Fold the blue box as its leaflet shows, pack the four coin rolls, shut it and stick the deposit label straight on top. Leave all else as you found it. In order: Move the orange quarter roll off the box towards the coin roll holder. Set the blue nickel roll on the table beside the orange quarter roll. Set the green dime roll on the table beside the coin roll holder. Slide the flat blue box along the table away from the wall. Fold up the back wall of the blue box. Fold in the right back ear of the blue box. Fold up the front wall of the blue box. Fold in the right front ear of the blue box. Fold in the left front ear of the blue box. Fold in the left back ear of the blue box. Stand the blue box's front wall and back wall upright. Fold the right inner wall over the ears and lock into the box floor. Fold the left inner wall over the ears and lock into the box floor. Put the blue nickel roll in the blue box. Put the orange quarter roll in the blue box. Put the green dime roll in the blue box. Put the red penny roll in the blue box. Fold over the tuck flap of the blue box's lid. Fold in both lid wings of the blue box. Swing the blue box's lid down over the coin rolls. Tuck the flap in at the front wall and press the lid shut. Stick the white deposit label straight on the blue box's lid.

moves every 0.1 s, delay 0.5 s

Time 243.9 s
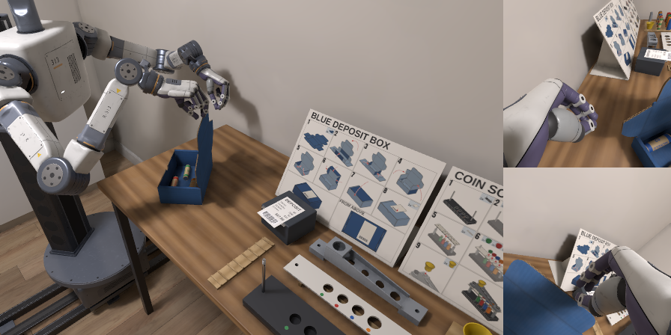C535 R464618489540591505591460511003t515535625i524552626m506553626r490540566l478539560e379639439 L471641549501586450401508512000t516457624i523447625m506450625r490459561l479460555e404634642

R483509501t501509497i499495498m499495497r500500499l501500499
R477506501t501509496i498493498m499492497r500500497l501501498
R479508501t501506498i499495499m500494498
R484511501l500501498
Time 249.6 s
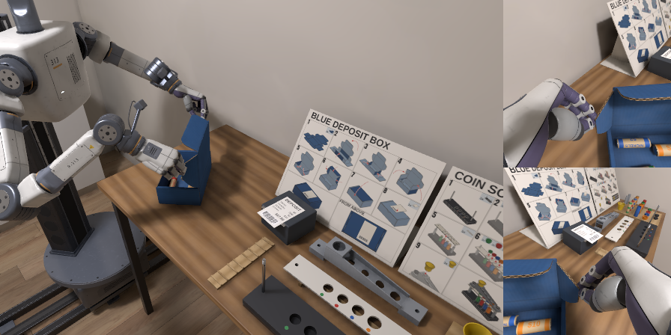C535 R451648463527587542590493458000t515544623i523547625m506547625r490542558l478541553e348652428 L454648530517586452402508479000t515455624i523448625m505450625r490457556l478458551e406645622

R500500509t504526487i497488494m499489492r500500501 L499500492
R501501503500497500500t506528484i500486493m500487491 L501500498500502500500i499504498m500505497
R504501489500490500500t504515492i502492496m500496496r500499502l500499501 L507501510500509500500t501500499i500497500m501498499r500501502l501501501e499493521
R509501475500482500500t502489500i506508500m500517502r500498506l501498505 L514501522500517500500t500516501i502486501m501487501r500503504l501501503
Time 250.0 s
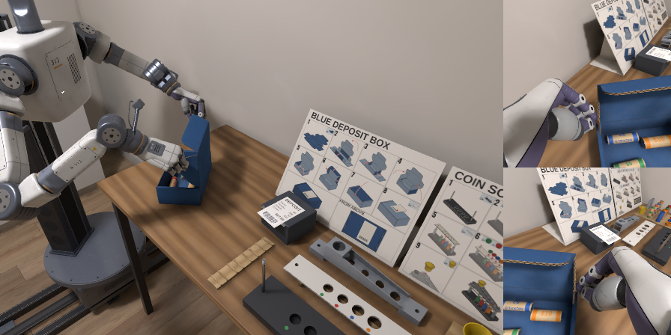C535 R450649468520586546596493471000t515545623i523547625m506547625r490543556l478542551e349651428 L452649524514586452401508486000t515455624i523448625m505450625r490457556l478458551e407645618

R512498471500479497500t502473501i507525501m500530503r500496506l501497505 L518500527500521498500t500525501i501478501m501476501r500502505l501502504
R513497477500480495500t500470502i503527502m499526503r500498507l501498506 L518498522499520496500t499526501i501482500m500480500r500501507l501502507
R514496485500483491500t500478501i502520501m501516500r500499505 L517496514498518492500i499487499m500485499r500500506
R515496491500485488500t500491500l500500503 L517495507498516489500l500501504
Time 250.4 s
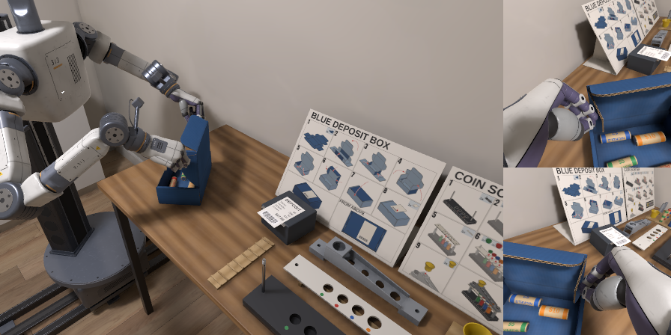C535 R450649471517586547597493478000t512544623i517551625m505549625r490543557l478542551e350650427 L452649523512586451401508490000t515455624i524448625m506450625r490457556l478458551e408644620

R516496495500486486500m502501499 L517496503498514487500i499497500
R516495497500487486500i499500499 L518495502497513486500
R515496500500488487500m501499499 L515496499497512487500
R512496503500490489500 L511496497498510489500
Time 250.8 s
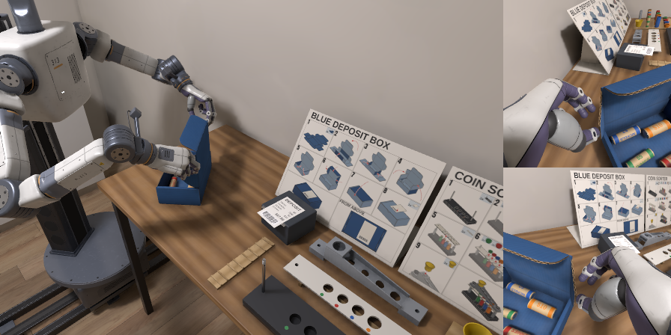C535 R454648460507586551599488506039t514521624i524574627m504576627r490540564l479539557e354646426 L459648532501586449402512517035t515478625i525428625m507428625r490460563l479461557e405640634

R505498509500493493500t501501501 L504497490499507492500
R499499514i500499500m500499500 L498499485
R498500511500499499500 L496500487499501499500
R499500505
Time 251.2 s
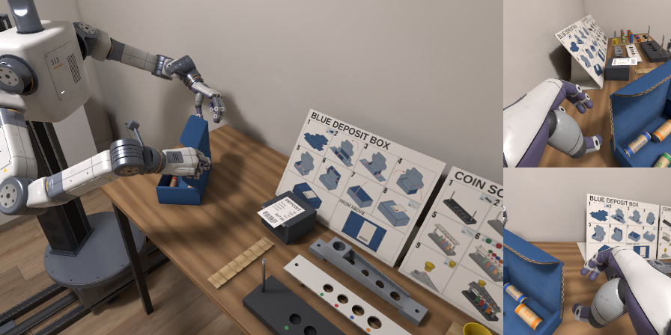C535 R461646459513584553592470524047t514516623i524577626m506578626r490540566l479539559e359647429 L466646533506584446412530536044t515483624i524424625m507424625r490460566l479461560e404638638

Rt500501500
hold
hold
R497500501 L495500496
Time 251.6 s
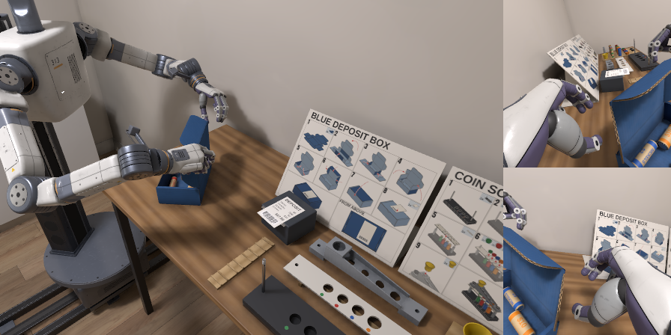C535 R463645463516582554587462532045t515516624i524577626m506577625r490540566l479539559e361648431 L467645528509582444418538543044t515483624i524424625m507424625r490460566l479461560e405638636

R494500502 L491500493
R492500506 L490500491
R492500509 L491500491
R494500510 L493500490
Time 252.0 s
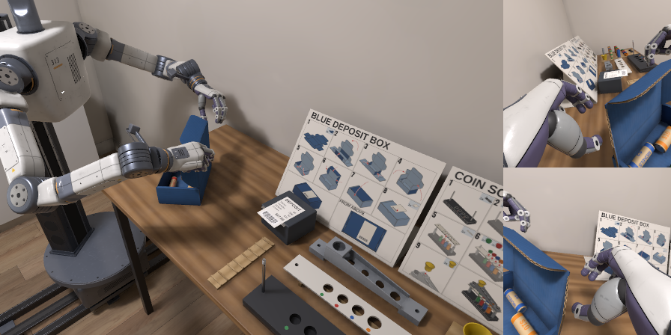C535 R463645463516582554587462532044t515517624i524576626m506576625r490540566l479539559e361648431 L467645528509582443418539542044t515483624i524424625m507424625r490460566l479461560e405639636

R495500510 L494500490t501500500
R497500510t501500500 L496500490e503499493
R497500510 L496500490
R498500510 L497500492
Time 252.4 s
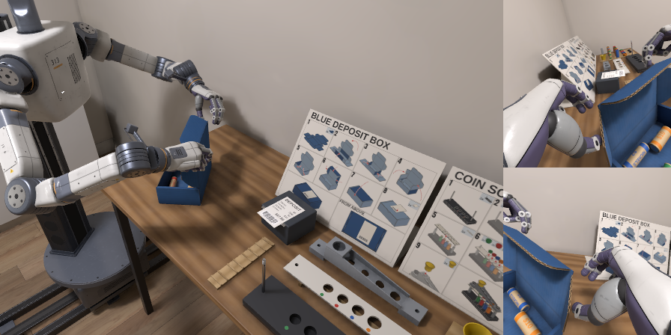C535 R460645466516582554587462532044t514517624i524576626m506576625r490540566l479539559e358650431 L464645525509582443418539542044t514483624i524424625m507424625r490460566l479461560e405640634

R497501508501500499500t502501500 L496501493t502499500
R492502505503499497500 L492502497498501497500
R486504502504498494500 L486504500495501494500t503499500
R482507501506498492500t503501500 L482507502493501492500
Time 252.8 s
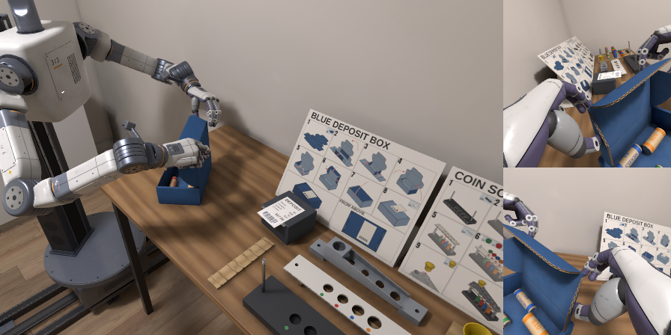C535 R459645469516582554587462532045t514517624i524576626m506576625r490540566l479539559e357650431 L462645521509582444418538543045t514483624i524424625m507424625r490460566l479461560e405641631

R480509500507498491500 L480509502492502492500
R480512500507498491500 L479512502492503493500
R480514500506498492500 L480514502493503494500t503500500
R481517501504498495500 L482517502495502495500
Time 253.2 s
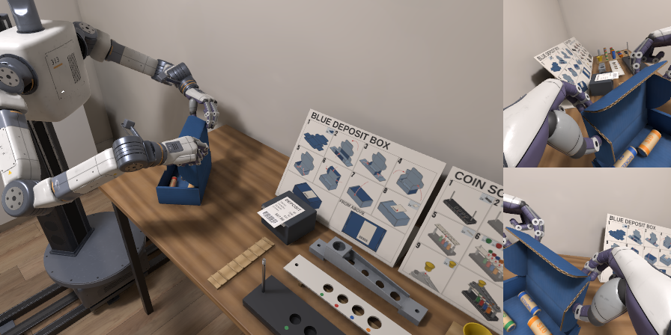C535 R456646472518581557585459532045t514517624i524576626m506576625r490540566l479539559e353653432 L459646519511581442420541543044t514483624i524424625m507424625r490460566l479461560e403644632

R483519501503498496500 L483519502496501496500
R486520501 L485520501
R488522501501500499500 L488522500499500499500t502500501
R491521501501500500500 L492521500
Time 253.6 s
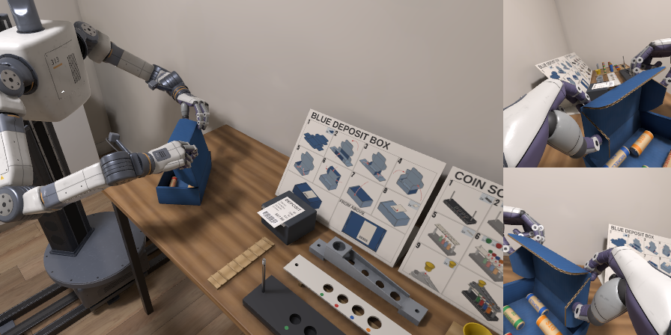C535 R448650472526572565578445530044t515518624i524577626m506576625r490540566l479539559e342661435 L451650520517572433427555540044t515482624i524423625m507424625r490460566l479461560e394652636

R494519501 L494520500t501500501i500502500
R497512501i500498500 L497512500
Rt501500501i499498499
hold
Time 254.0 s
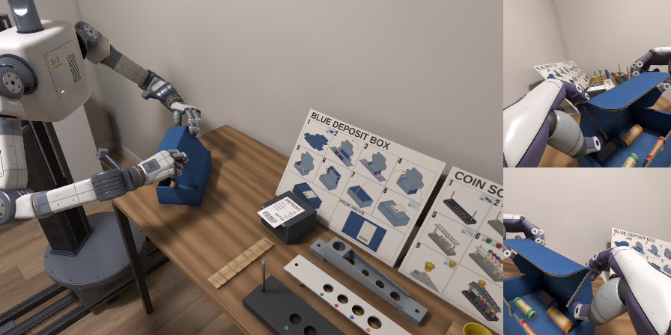C535 R442657472528569567575441529044t515518624i524577626m506576625r490540566l479539559e334665439 L445657520519569430429559538044t516482624i524423625m507424625r490460566l479461560e385659637

Lt500500499
Ri500498500 Li500502500
R499494497499501501500 Lt500499499
R498483492496503502500t501501499 L500501501t500499500
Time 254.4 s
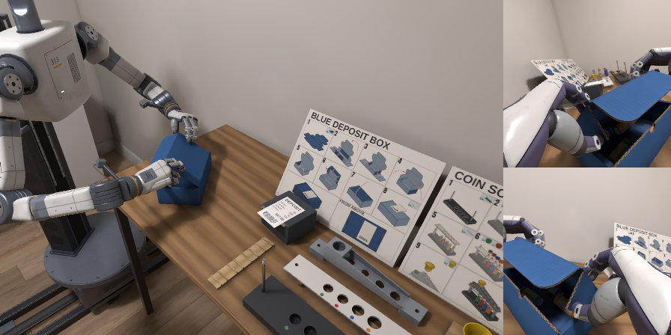C535 R440663472528568568575440529045t515517624i524577626m506576625r490540566l479539559e332667441 L443663521520568430429560538045t516483625i524423625m507424625r490460566l479461560e381661637

R494473492491508505500 L500501502
R490468498484514509500t500500499i500501500e490475469 L500501501t500499500
R488469508480517512500t499499500e497472469 Li499503500
R491474518480519512500e513476477 Lt500499500
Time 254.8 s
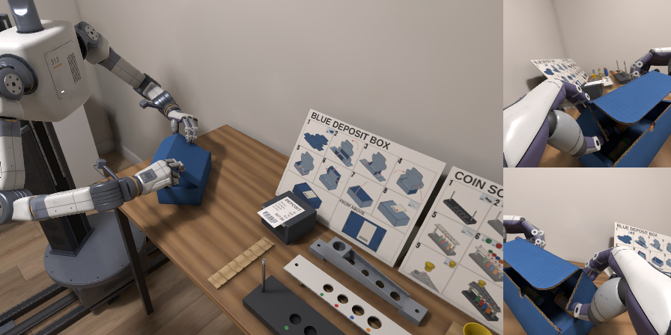C535 R440663472528568567575441529045t515517625i523577625m506576625r490540566l479539559e332666440 L443663521520568430429560538045t515484624i524424625m507424625r490460566l479461560e381661637

R495483529481519513500e534486491
R500491540483519515500e556495508 Li499504499
R504497548484519515500e573500525
R506501552485518515500e580500539
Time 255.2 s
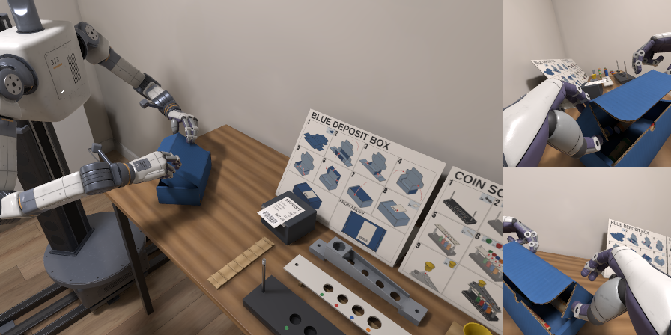C535 R436651471528584547586456526043t516518624i523576625m506576625r490540566l479539559e330657429 L443663521520568430429560538045t515483624i524423626m507423625r490460566l479461560e381661637

R505504548487516513500
R504508537490512511500 Li500504500
R502513523493507508500
R501518511497503505500
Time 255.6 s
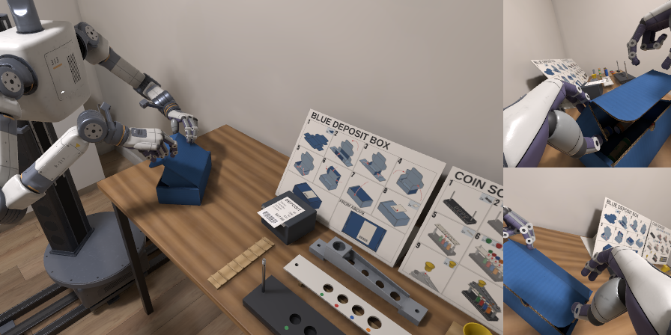C535 R435647482521596521596476513044t515517624i523576625m506576625r490540566l479539559e350654431 L443663521520568430429560538045t515483624i524423626m507423625r490460566l479461560e381661637

R501516503499501502500 L501493503500501500500
R500510499500500499500 L504481508502503499500
R500504499500500498500 L509477508505508497500t501498500
R500502500500500497500 L517486502508515495500t501499500i500498500e543449515
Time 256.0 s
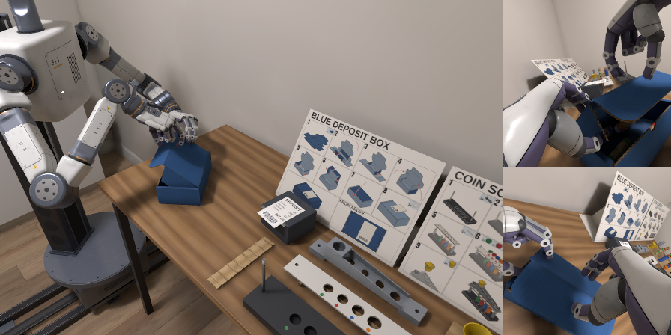C535 R436650500505600501600495495044t515517624i523576625m506576625r490540566l479539559e371654446 L443663521520568430429560538045t515483624i524423625m507423625r490460566l479461560e381661637

R501502500 L522497496510519495500e548440508
R501502500500500498500 L520500496509516495500t500501500i500497500e541444502
L515500497507512496500e531452499
L511501498506510497500e525458496
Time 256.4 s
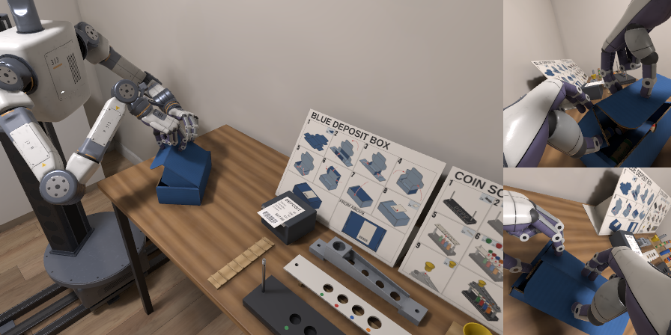C535 R436654501505600500600495494044t515517624i523576625m506576625r490540566l479539559e370655446 L444658523518570431431560541043t515483624i523427625m507423625r490460566l479461560e388653642

R500500500500500499500t500501500 L512500498506509497500e522462493
R501501499500500498500 L513501498506509497500e515478490
L514501496507511496500
R500501500500500498500 L519502493510518494500e508518472
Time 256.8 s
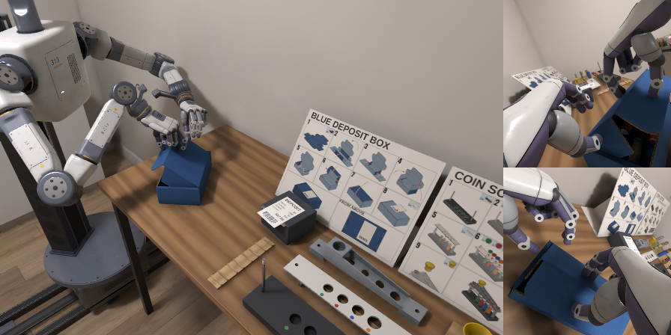C535 R436655501508600500599492493044t515517624i523576625m506576625r490540566l479539559e369656446 L451657522509577437447557563043t515482624i523424625m507423625r490460566l479461560e404632644

R500502500500500498500 L526504491514524492500e514515458
R501503499500500497500 L528507489514526492500
R501502499500500497500t500501500 L525511487513523492500
L517520484510516494500
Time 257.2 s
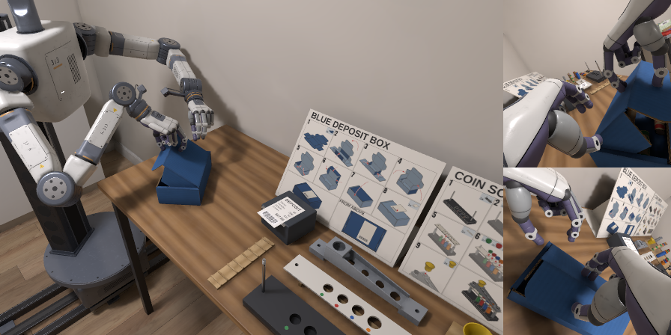C535 R436655501509600500599491493045t515517624i523576625m506576625r490540566l479539559e368656446 L456658522504582443458553574044t515483624i523424625m507423625r490460566l479461560e410623640

Rt499502500 L511528483506510496500
L505535482503505498500
L500537483
L495532489
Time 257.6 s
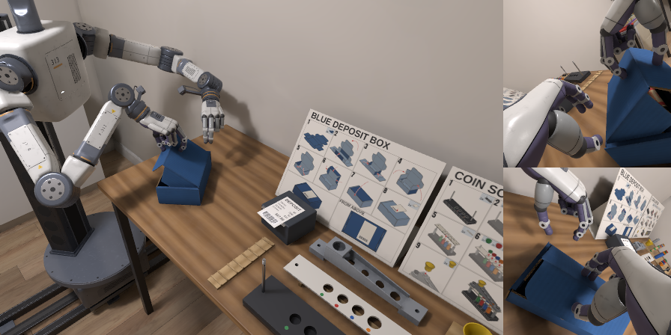C535 R437655501513599499599487493045t515517624i523576625m506576625r490540566l479539559e367657445 L466660519497591458490541590044t515483624i523424625m507423625r490460566l479461560e417626621

R501502500500500499500 L494522495
R502505500499500495500 L496511499
R504510500499500491500
R506512499499499491500
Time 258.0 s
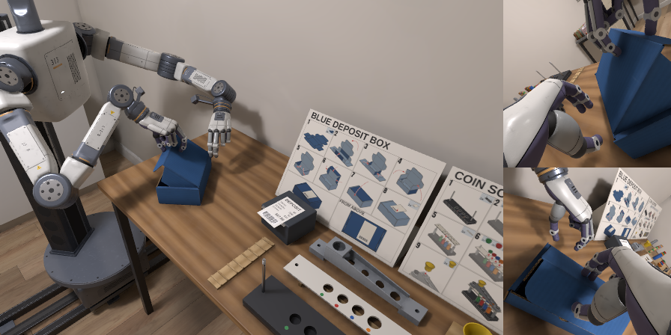C535 R437655501513599499599487493044t515517624i523576625m506576625r490540566l479539559e366657445 L470672512496594466504535594044t515483624i523424625m507423625r490460566l479461560e418630606

R507512499500500493500
R506508499500500496500
hold
hold
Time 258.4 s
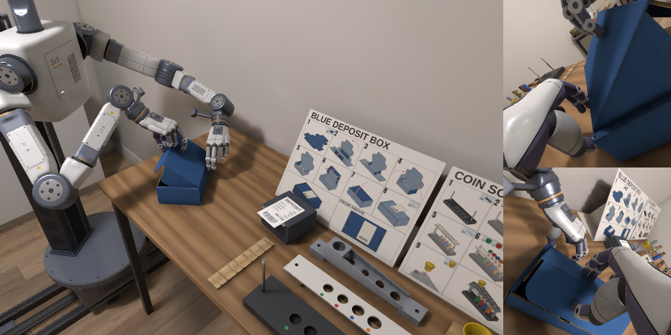C535 R437656501518598499598482493044t515517624i523576625m506576625r490540566l479539559e364658444 L468680509497594466504534594044t515483624i523424625m507423625r490460566l479461560e416634605

hold
R497509500499500494500t500504500
R492516502499500489500t500504499
R490518502499500488500
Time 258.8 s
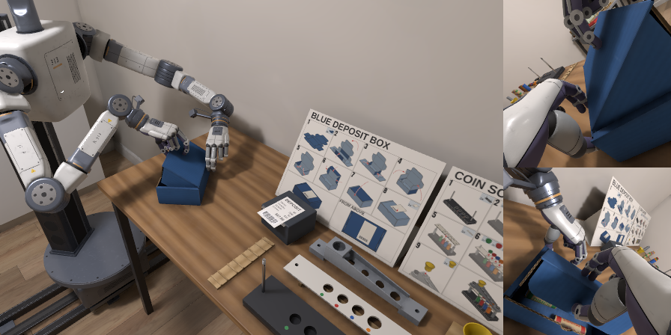C535 R439660501525597499597475494045t514516625i523576625m506576625r490540566l479539559e360659443 L468680510497594466504534594044t515483624i523424625m507423625r490460566l479461560e416634605

R490514501500500493500t501504499
R492507501501500504500t501504500
R492502502501500514500t501508500i500496500m500494499r500501499l500500499
R491502502501499519500i500495500m500492498r500500498l500501498
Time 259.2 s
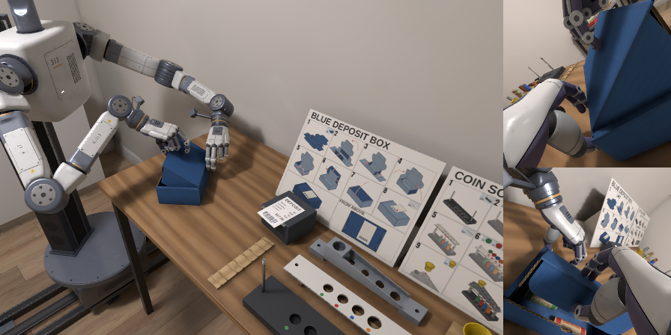C535 R439661501530595498595470494046t514516625i523576625m506577625r490540566l479539559e355661442 L468680510497594466504534594044t515483624i523424625m507423625r490460566l479461560e416634605

R489506501501499520500m500493499r500500497
R489510500501500516500t500496500i500499500m500497499r500500501l500500501e511497503
R492512500501500510500i500501500m500498500e503499500
R496509500r500500502
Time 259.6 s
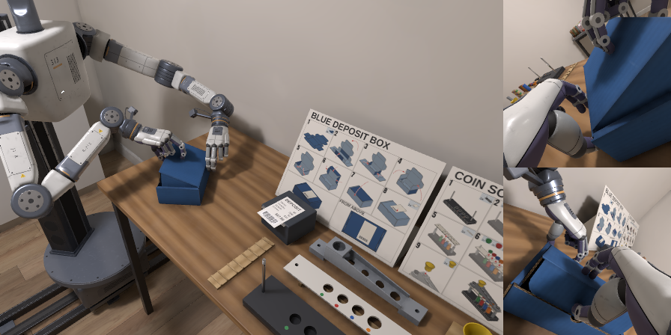C535 R435665501534594498594466494048t515517624i524579625m506581626r490540566l479539559e353662442 L468680510497594466504534594044t515483624i523424625m507423625r490460566l479461560e416634605

R498505500i500501500
Rt500499500
hold
hold
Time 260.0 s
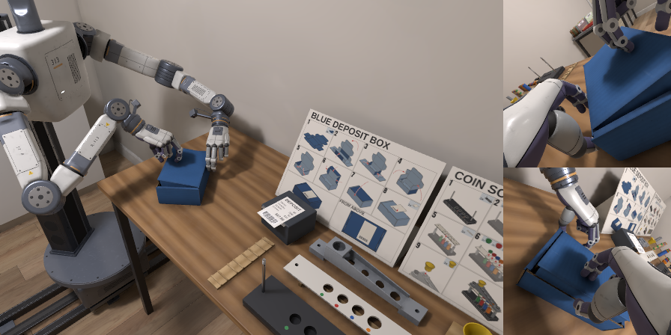C535 R430668502511599499599489494040t515521624i524575625m506577625r490540565l478539558e357661443 L468680510497594466504534594044t515483624i523424625m507423625r490460566l479461560e416634605

R500503500 L505489503t500495500i500505500m500504500e504491502
R500506500 L509476506e507483505
R499507500m500497500 L508462513501499500500m500504500
R499507500 L500457516503500500500t500496500i500505500m500504500
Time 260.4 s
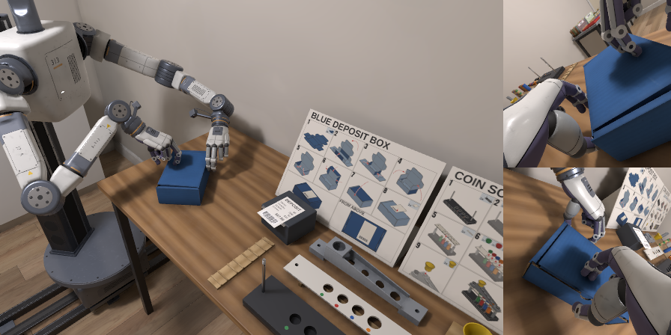C535 R429669502509600500599491494044t515518624i524577625m506577625r490540566l478539559e357661443 L468680510497594466504534594044t515483624i523424625m507423625r490460566l479461560e416634605

L490458512509501499500t500496500i500505500m500504500
L479468502515501499500m500504500
L469478492522501498500t499496500i500505500m500504500
L465485488524501498500t499496500i500505500m500504500e510459487
